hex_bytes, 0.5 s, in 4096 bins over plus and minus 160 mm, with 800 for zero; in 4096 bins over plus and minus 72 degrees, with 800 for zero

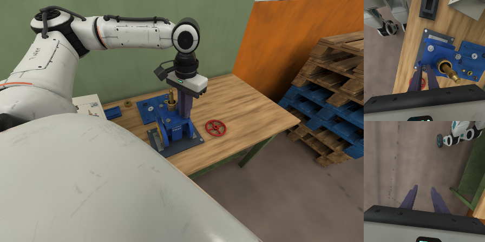R 650 204 -219, 0 100 0, -44 0 90, 45. L 11 341 339, 0 100 0, -75 0 66, 16. Base. Head 40 49. Camera 1331, 0 75 66, 100 0 0

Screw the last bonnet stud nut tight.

800800800800800800A518097FB8037FC80BE6EE95800800800800800
